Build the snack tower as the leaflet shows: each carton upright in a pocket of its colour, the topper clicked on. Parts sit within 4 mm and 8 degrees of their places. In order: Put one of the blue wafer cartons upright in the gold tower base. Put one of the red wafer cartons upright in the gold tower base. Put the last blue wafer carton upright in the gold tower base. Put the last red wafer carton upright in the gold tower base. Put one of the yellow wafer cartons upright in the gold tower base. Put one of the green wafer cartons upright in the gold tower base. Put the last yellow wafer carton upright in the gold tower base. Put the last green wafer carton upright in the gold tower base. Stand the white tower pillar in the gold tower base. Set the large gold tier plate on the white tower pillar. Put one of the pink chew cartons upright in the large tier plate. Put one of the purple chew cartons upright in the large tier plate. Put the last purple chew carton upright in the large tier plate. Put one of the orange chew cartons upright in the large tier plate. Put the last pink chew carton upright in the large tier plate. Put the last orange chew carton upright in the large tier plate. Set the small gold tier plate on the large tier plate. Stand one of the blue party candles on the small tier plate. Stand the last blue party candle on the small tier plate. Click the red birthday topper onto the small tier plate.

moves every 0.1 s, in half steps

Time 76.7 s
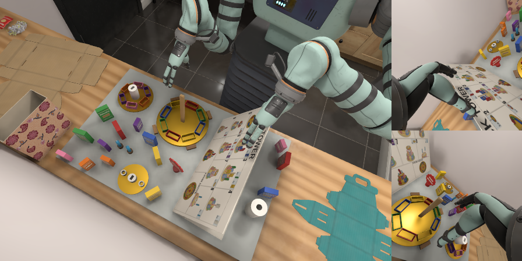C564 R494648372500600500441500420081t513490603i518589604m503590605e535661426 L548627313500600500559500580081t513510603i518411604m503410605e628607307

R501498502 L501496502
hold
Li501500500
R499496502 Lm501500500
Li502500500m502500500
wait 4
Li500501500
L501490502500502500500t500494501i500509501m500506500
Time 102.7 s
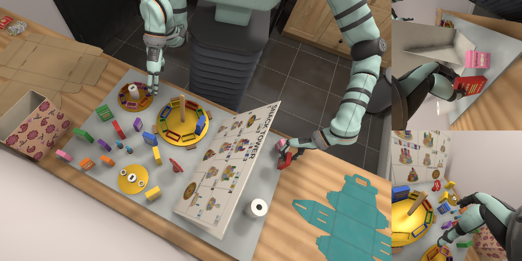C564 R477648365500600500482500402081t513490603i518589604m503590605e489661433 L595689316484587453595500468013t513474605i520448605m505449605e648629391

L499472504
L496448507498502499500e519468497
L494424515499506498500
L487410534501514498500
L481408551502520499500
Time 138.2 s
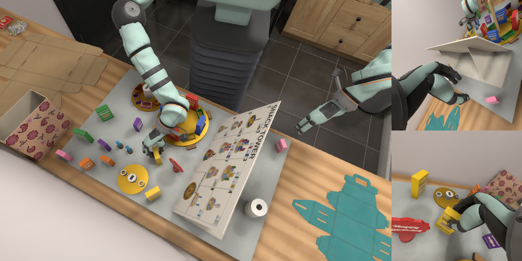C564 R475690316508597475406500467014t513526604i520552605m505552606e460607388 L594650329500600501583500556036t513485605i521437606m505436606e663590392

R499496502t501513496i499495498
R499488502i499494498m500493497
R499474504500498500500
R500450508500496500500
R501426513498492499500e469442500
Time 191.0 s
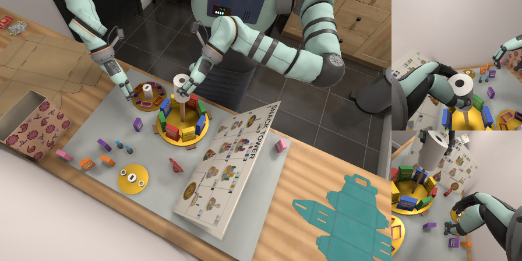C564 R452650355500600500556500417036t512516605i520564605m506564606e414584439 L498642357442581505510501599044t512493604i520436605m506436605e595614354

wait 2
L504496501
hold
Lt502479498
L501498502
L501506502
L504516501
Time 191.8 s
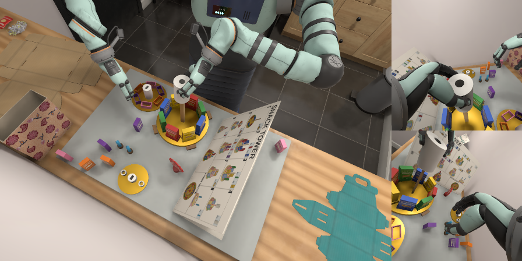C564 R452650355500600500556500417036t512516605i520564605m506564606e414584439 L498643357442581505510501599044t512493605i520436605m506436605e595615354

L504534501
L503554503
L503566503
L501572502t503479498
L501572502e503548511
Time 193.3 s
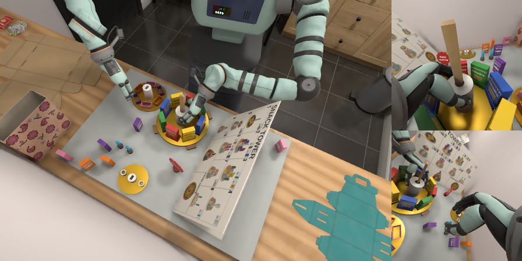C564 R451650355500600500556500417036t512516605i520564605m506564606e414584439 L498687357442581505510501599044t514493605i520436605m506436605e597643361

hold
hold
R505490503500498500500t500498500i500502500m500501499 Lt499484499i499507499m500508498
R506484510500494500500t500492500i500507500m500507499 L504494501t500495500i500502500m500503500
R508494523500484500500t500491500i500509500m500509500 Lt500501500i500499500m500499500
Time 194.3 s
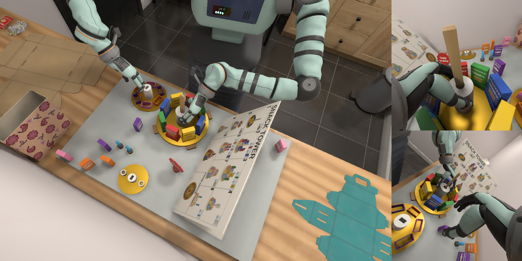C564 R455660370500600500583500445054t512507605i520573605m506573605e412588444 L498685357442581505510501599056t514499605i521430606m506430606e597643360

R515548554500458500500 L504454501i500487500m499486500
R515550554500458500500 L506426500500502500500t499504500e503456482
R515550554500458500500 L519406497499506498500t499499500e514434477
R513548553499460502500 L533398492500508494500e529422477
R513544547499464502500 L551402486498512491500
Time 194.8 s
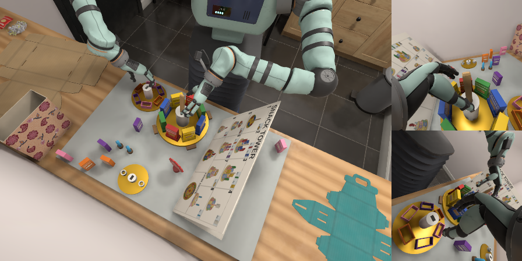C564 R458674384500600499598500481054t512507605i520573605m506573605e411592443 L503664355445583507515502599072t513504605i521419606m505418605e601629356

R510540540500470500500e502508478 L565414482497516487500
R507536527502480501500e499508479 L578426477498520485500
R505530512e499514481 L585438475498524485500
R503518505500498500500e499510487 L590448474496524484500
R501508502e500506494 L592456472496524484500
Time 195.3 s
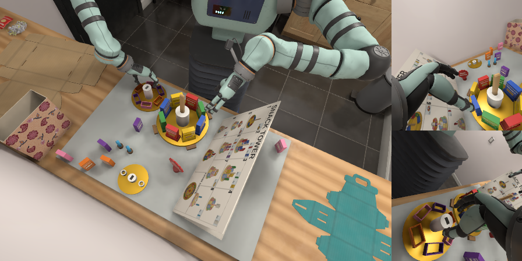C564 R459683389500600500600500493054t512507605i520573605m506573605e411595439 L525647349459590514534502594073t512504605i521419606m505418605e623610357

Re502500494 L594458473494524484500
L594462473492524483500
L594464473492524483500
L594464473492524483500
L594464473492526483500
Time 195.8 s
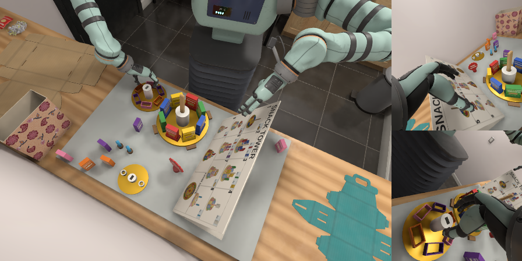C564 R459683389500600500600500493054t512507605i520573605m506573605e411594439 L551637341476596514555501583073t512504605i521419606m505418605e645599370

L593464475491526485500
L593466475489524485500
L593468475488524484500
L596478473487526486500
L596492473487526486500
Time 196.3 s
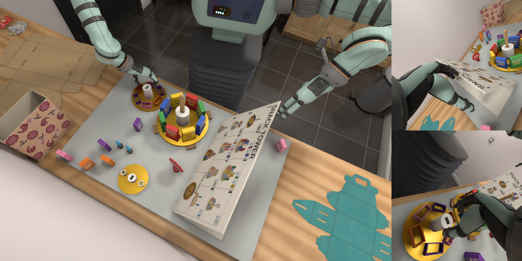C564 R459683389500600500600500493054t512507605i520573605m506573605e411594439 L577630333492599507574501568073t512504605i521419606m505418605e659595385

L591518476487522486500
L580542480488520489500
L557560486492516492500
L533568492495510495500
L516560496497504497500
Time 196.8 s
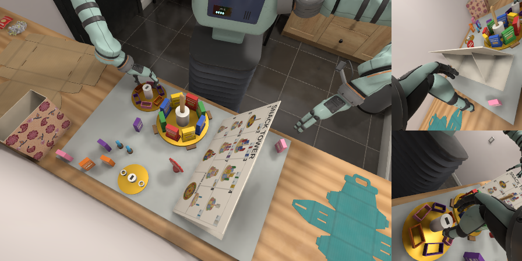C564 R459683389500600500600500493054t512507605i520573605m506573605e411595439 L594645329499600501583500557073t512504605i521419606m505418605e664598393

L506544500
L501524502
L501508504
hold
L499498502
hold
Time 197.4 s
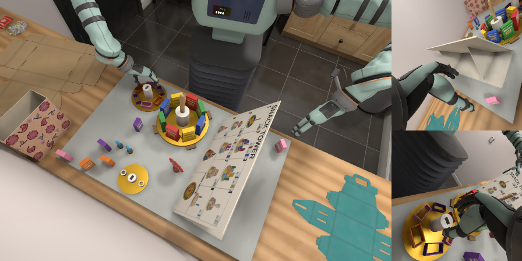C564 R459683389500600500600500493054t512507605i520573605m506573605e411594439 L594650329500600500583500556073t512504605i521419606m505418605e665600393

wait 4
L499496504
hold
hold
L499498502
hold
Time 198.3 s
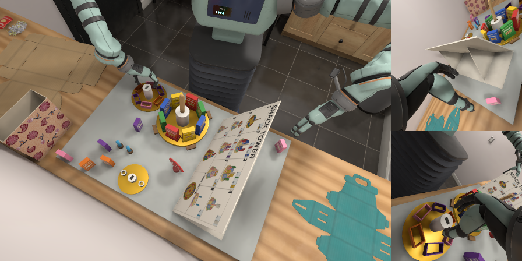C564 R459683389500600500600500493054t512507605i520573605m506573605e411594439 L594650329500600500582500557073t512504605i521419606m505418605e665600393

R501504502t501506500i500495500m500495500
R499514502499500502500
R499524502i500495500m500495500
R499532502t500504500i500495500m500495500
R499530502t500504500i500495500m500495500
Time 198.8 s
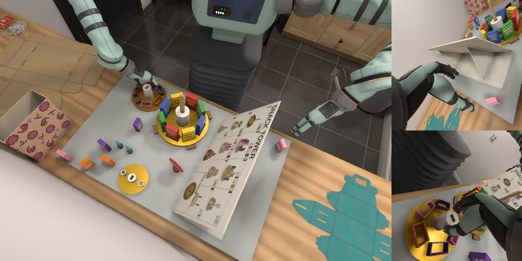C564 R459690389499600500600501493040t513513605i520566605m506566605e411597436 L594650329500600500582500557073t512504605i521419606m505418605e665600393

R499524502t500504500i500495500m500495500
R499516502t500504500i500495500m500495500
Rt500504500i500495500m500495500
R501498502t500504500i500495500m500495500
Rt500504499i500499499m500499499
Rt501514497i500495499m500495498
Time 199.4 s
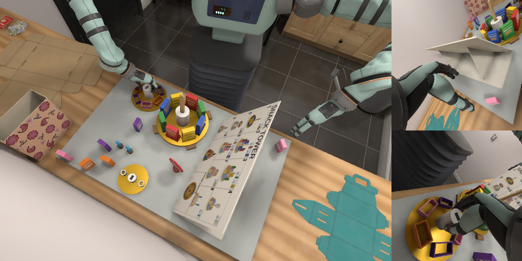C564 R459693389499600500600501493032t513516605i520560605m506560606e411599434 L594650329500600500582500557073t512504605i521419606m505418605e665600393

Rt502523494i499491498m499491497
Rt502524493i499489498m499489497
Rt502524493i498487497m499487496
Rm500487496
R499492502
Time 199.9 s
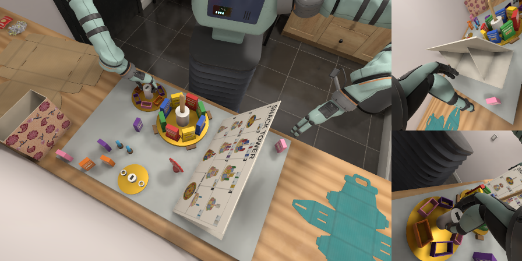C564 R459693389499600500600501493029t513518604i520559605m505560605e411599434 L594650329500600500583500557073t512504605i521419606m505418605e665600393

R499484502m500488496
R501464502
R502436501
R504412499500502500500
R506396500500506500500
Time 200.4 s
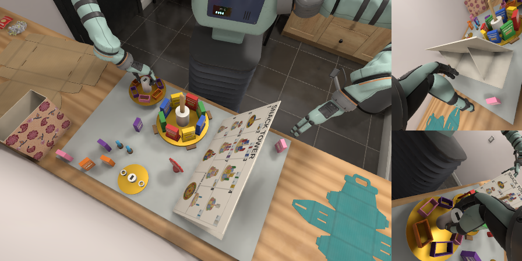C564 R459677388499600500600501492029t513518605i520559605m505560605e411594441 L594650329500600500583500557073t512504605i521419606m505418605e665600393

R509390496501510498500
R513390491501512498500
R519394484502520501500
R526402478502528501500
R534420474501536498500
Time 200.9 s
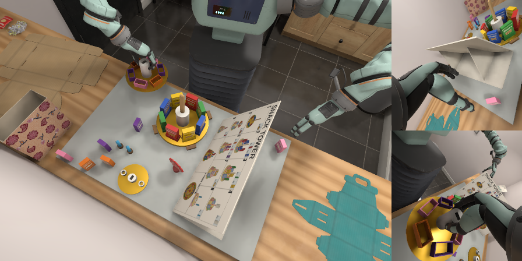C564 R464649384499600500596501472029t513518605i520559605m505560605e412588451 L594650329500600500583500557073t512504605i521419606m505418605e665600392

R542440467499544498500
R546458465500550500500e506480477
R549474463500554500500e510476463
R551482462500554500500
R554484460500554500500
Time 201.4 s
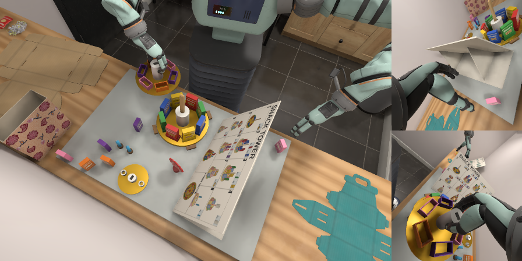C564 R476641375499600501576502435029t513518605i520559605m505560605e414582444 L594650329500600500582500557073t512504605i521419606m505418605e665600392

R552484460498556499500t501525492
R551486462498556499500
R551486462498554499500
R551484462498554499500e551452422
R547486463498552499500
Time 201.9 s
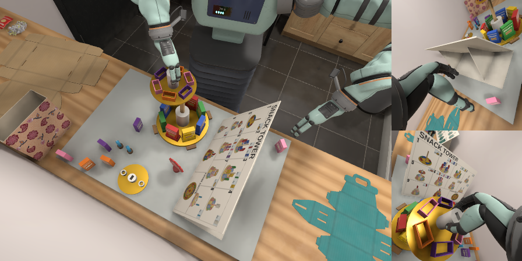C564 R491637362499600502528502404029t513518604i520559605m505560605e423572425 L594650329500600500582500557073t512504605i521419606m505418605e665600393

R542488467498546499500
R531498477498534499500
R518514488498522499500
R507518496
R500512500
